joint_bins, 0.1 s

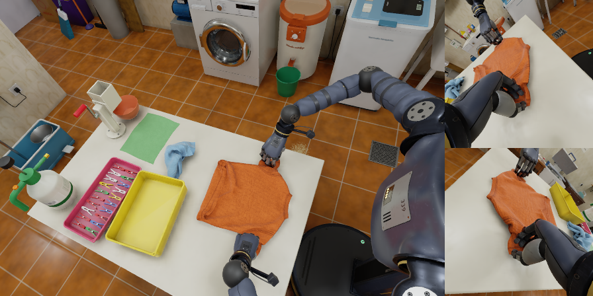R joints 41 59 -61 105 86 -50 -39, 457 -205 896, 0 0 -100, 33 95 0, 13, tips 15 33 124, 21 61 126, 4 61 125, -13 62 122, -28 64 109. L joints 50 56 -73 105 93 -52 -51, 436 169 896, 0 0 -100, -6 100 0, 13, tips 15 -33 124, 21 -61 125, 4 -61 125, -13 -62 121, -28 -64 109. Torso joints 779. Base. Camera 357 332 1879, 29 -45 -84, -92 -36 -12

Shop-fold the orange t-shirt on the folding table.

129 129 128 127 133 124 121 38 128 128 128 128 128 128 128 128 128 128 128 128 128 128 128 127 130 128 129 128 128 127 38 128 128 128 128 128 128 128 128 128 128 128 128 128 128 128 128 128 128 128
